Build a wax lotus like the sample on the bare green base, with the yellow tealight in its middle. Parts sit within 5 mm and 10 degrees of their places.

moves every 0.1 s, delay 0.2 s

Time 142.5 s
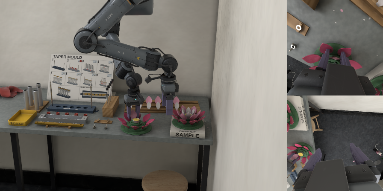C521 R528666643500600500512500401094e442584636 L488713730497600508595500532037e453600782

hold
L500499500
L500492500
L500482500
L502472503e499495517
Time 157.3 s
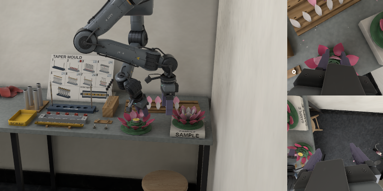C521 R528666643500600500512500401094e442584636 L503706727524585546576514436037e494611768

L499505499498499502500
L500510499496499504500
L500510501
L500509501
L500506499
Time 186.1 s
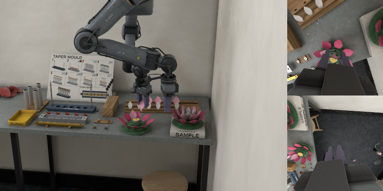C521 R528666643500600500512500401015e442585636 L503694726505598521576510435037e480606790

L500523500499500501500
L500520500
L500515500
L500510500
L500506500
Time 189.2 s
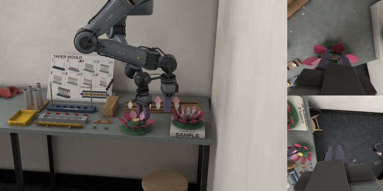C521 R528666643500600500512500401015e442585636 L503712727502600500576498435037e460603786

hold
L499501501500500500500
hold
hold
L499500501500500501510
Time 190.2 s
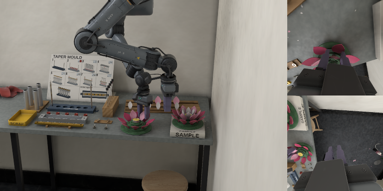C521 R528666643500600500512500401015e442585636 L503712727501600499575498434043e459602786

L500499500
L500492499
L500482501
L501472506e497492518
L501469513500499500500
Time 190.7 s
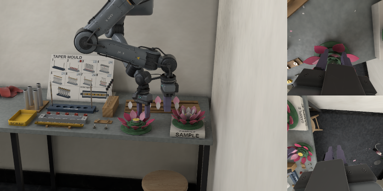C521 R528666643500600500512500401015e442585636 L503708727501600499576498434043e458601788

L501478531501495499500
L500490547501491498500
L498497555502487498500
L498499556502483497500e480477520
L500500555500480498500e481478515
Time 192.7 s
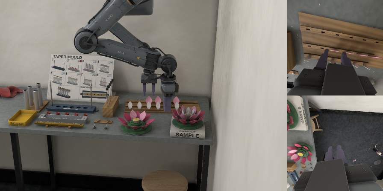C521 R528666643500600500512500401015e442584636 L511704793500600498600500498043e446589801

L500520499
L500519499
L500515499
L500510500
L500505500
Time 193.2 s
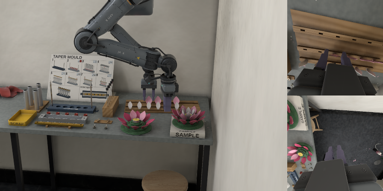C521 R528666643500600500512500401015e442584636 L511714793500600498600500498043e451593799

hold
hold
hold
L500500501501500500490
Le502499503
hold
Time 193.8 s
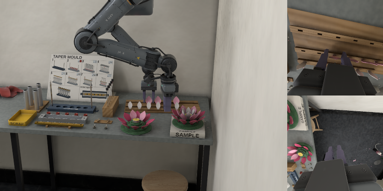C521 R528666643500600500512500401015e442584636 L511715793500600498600500498043e451594798

hold
hold
hold
L500495499
L500487499
L499477500
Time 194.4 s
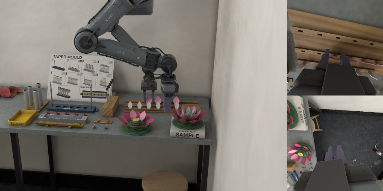C521 R528666643500600500512500401015e442584636 L511715793500600499600500498037e451593799

L500468500
L499462495500505501500
L498458486500512501500e487483514
L496464472501521501500e494485516
L494481458502531502500e505493515
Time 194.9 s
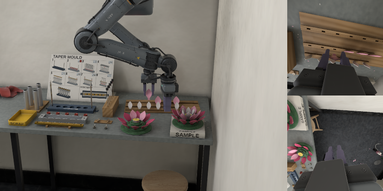C521 R528666643500600500512500401015e442584636 L510699791500600499600500492037e444586803

L494494449503538501500e517499517
L495498448504543500500e527504520
L495499449504545499500e528509512
L496500448504545498500e527514502
L496500446504543497500e531519495
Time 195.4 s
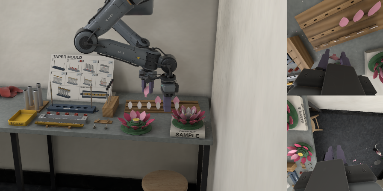C521 R528666643500600500512500401015e442585636 L508691764500600506567504426037e453586812

L497500448504539496500e537524490
L498500449503533495500e538526482
L498500448503527495500e541527474
L499499448503522496500e542526469
L500499453502516496500e538522467
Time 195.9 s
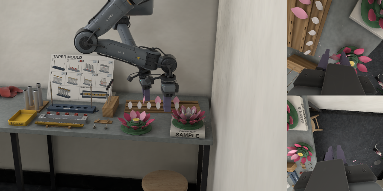C521 R528666643500600500512500401015e442584636 L507691735513599509506508401037e473599804

L499500459501512497500e529516469
L497500465500511498500
L498501474500508499500
L499507487500504500500
L499510496
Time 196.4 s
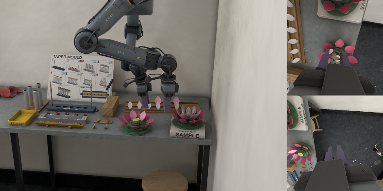C521 R528666643500600500512500401015e442584636 L507691715520598507484510402037e487607789

hold
hold
hold
hold
L501509500501500501500
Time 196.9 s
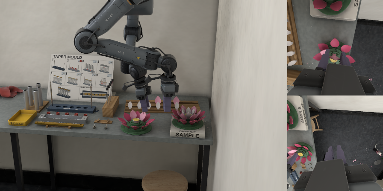C521 R528666643500600500512500401015e442584636 L506694713520598507482510402037e485607787

L502518500502500502500
L501522499502500503500
L500523499502499503500
L500521500
L500516500
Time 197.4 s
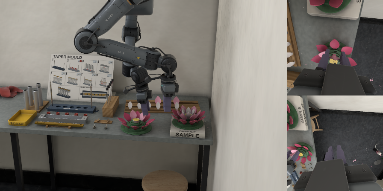C521 R528666643500600500512500401015e442584636 L507702713516598510482513403037e481608782

L500511500
L500507500
L500505500
L500503500
hold
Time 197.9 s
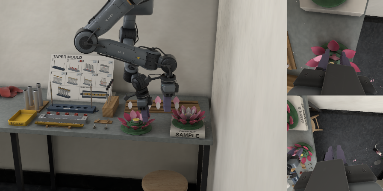C521 R528666643500600500512500401015e442584636 L507709713516598510482513402037e479609779

L499502500
L498502501
L497502501
L497502500
L499502499
L500502498
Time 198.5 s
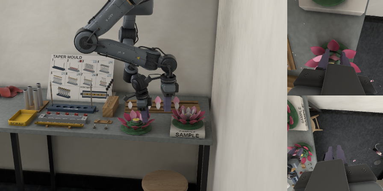C521 R528666643500600500512500401015e442584636 L506709713516598510482513402037e479609779

L500502497
hold
L500502498
hold
hold
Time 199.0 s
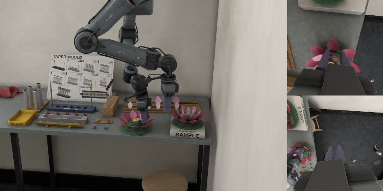C521 R528666643500600500512500401015e442584636 L506709713516598511482513403037e479609778

L500501500
L500500500
L499500501
L499500501500501500500
L499500500
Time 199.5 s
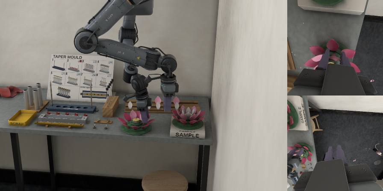C521 R528666643500600500512500401015e442584636 L506710713516598510482513402037e479609779

hold
L500500499
L500500498
hold
L501501499
hold
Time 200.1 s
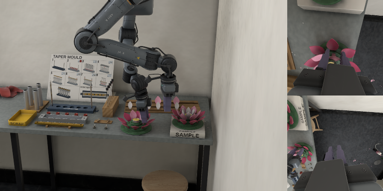C521 R528666643500600500512500401015e442584636 L506710712516598510481513403037e479609778

hold
L500500500
hold
L500500500499499501500
L501502501495498506500
L503504502492497511500
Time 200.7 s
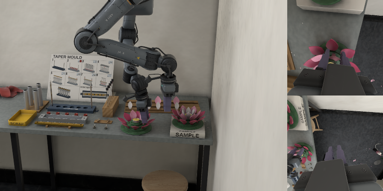C521 R528666643500600500512500401015e442584636 L506710712515598510482512402037e478609778

L503504502491497512500
L503504502493499511500
L502504501497500508500
L501503500499500505500
L500502500500500502500
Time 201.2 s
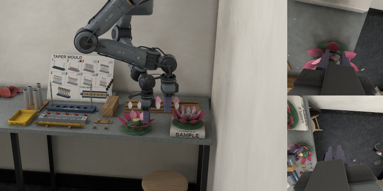C521 R528666643500600500512500401015e442584636 L507712713496600498484497401037e469607778

hold
hold
L500500500
hold
hold
hold
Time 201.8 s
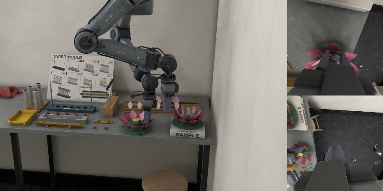C521 R528666643500600500512500401015e442584636 L507712713494600498484497401037e469607777

L500500500500500500510
L500500500500500500506
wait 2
L500497499
L501490499
L501482502
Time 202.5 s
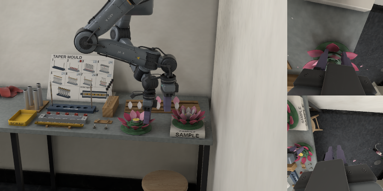C521 R528666643500600500512500401015e442584636 L507712713494600498484497401043e468607777

L502473504
L503471512500498500500
L505479530500495499500
L504489545500492499500
L502496551500487498500
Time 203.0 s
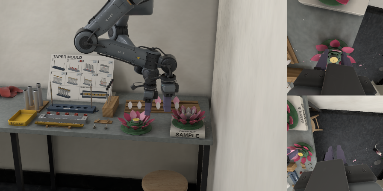C521 R528666643500600500512500401015e442584636 L509699722495600497489497401043e463604785

L500500551500480498500
L501501552500473498500
L504501552500468498500
L507500551500463499500
L511500550501459500500
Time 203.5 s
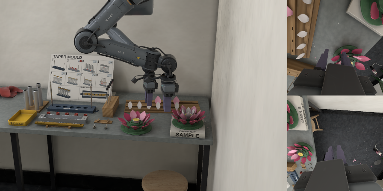C521 R528666643500600500512500401015e442584636 L510698748499600496529496405043e444594788

L515500550501457501500e490502462
L518500550501457501500
L519501549501458501500
L519501546501461502500
L519502541501467502500
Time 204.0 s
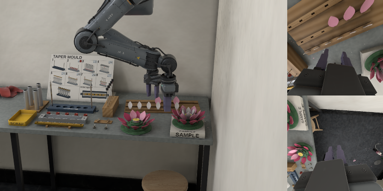C521 R528666643500600500512500401015e442584636 L518698775501600497589497455043e441596766

L515504535501474502500
L509508528501483501500
L505510520501491500500
L502512511501496500500
L501511504
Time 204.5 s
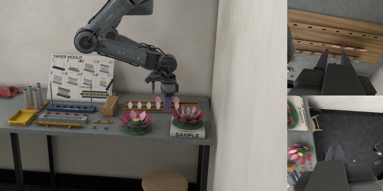C521 R528666643500600500512500401015e442584636 L524701792500600498600500497043e454603758

hold
hold
hold
L500509498
L500518498
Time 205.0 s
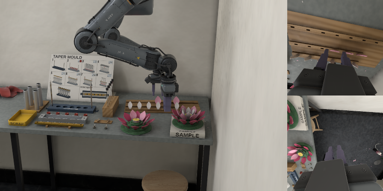C521 R528666643500600500512500401015e442584636 L524704793500600498600500498043e455604760

L499521499
L500519499
L500514499
L500510499e503501507
L500505500
